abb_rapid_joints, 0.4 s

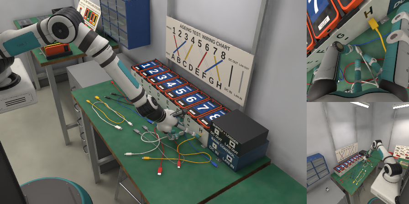R joints 40 60 84 83 25 64, 676 -379 47, 64 1 -77, -77 -1 -64, 33, tips 0 -24 146, 110 -36 132, 14 20 147, -15 20 147, -113 -37 129. Torso joints 737. Base. Camera 89 -1151 861, 42 71 -57, 86 -52 -1
MoveAbsJ [40.0,60.0,84.5,83.4,24.9,63.6], vmax, fine, tool0;
g_MoveTo 33.1;
Set_thumb [0.0,-24.3,146.2];
Set_index [110.2,-35.6,131.7];
Set_middle [14.2,20.0,146.5];
Set_ring [-14.7,20.0,146.6];
Set_little [-112.8,-36.8,129.2];
Set_torso [737.3];
Set_base [0.0,0.0,0.0];

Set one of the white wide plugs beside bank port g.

MoveAbsJ [40.1,60.7,83.1,82.6,25.3,64.5], vmax, fine, tool0;
g_MoveTo 24.7;
Set_thumb [0.0,-21.8,145.2];
Set_index [111.2,-36.1,130.2];
Set_middle [12.1,17.3,145.0];
Set_ring [-12.6,17.3,145.1];
Set_little [-111.8,-36.3,130.3];
Set_base [0.1,-0.1,0.0];
